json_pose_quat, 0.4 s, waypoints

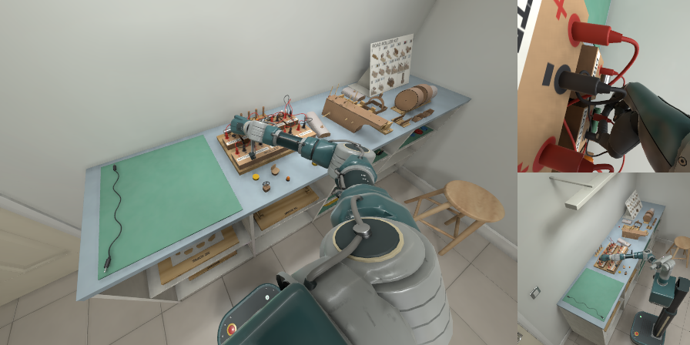R 716 -383 876, 61 -58 -54, 72 69 6, 0, tips 18 35 106, 19 56 108, 6 45 64, -10 43 57, -22 41 52. Base. Head -36 52. Camera 114 -48 1396, 50 -36 -79, -58 -81 0
{"arm": {"position": [0.716, -0.383, 0.876], "rotation": [0.451, 0.355, 0.802, -0.165], "gripper": 0.000, "thumb": [0.018, 0.035, 0.106], "index": [0.019, 0.056, 0.108], "middle": [0.006, 0.045, 0.064], "ring": [-0.010, 0.043, 0.057], "little": [-0.022, 0.041, 0.052]}, "base": [0.000, 0.000, 0.000], "head": [-0.621, 0.901]}

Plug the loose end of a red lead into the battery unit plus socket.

{"arm": {"position": [0.715, -0.385, 0.870], "thumb": [0.022, 0.058, 0.091], "index": [0.024, 0.034, 0.091], "middle": [0.006, 0.046, 0.063], "ring": [-0.010, 0.043, 0.056], "little": [-0.022, 0.042, 0.052]}, "head": [-0.622, 0.902]}
